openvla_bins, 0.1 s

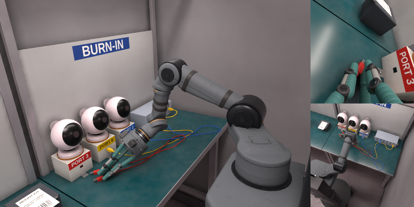R -203 275 903, -72 66 -23, -47 -70 -55, 17. Base. Camera 593, -5 -93 -36

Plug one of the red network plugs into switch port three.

128 127 128 128 128 128 18 128 128 128
